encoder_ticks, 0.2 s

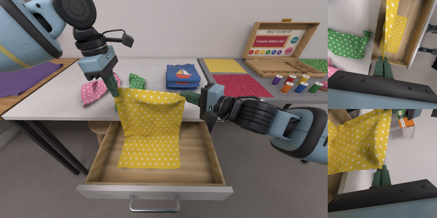R joints 103 51 -72 120 30 -25 -42, 594 -70 916, 66 73 -17, 10 13 99, 2. L joints 136 32 -79 86 102 -101 -35, 570 153 947, 0 -14 -99, -100 1 0, 2. Torso joints 264. Base. Head 0 42. Camera 240 0 1171, 74 0 -67, 0 -100 0
3223,2623,1227,3411,2386,1768,1567,2,3594,2416,1153,3022,3210,904,1655,2,264,0,0,2048,2048,2526

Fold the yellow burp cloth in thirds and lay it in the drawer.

3213,2637,1211,3441,2388,1747,1565,0,3578,2436,1142,3066,3225,916,1680,0,267,0,0,2048,2048,2525
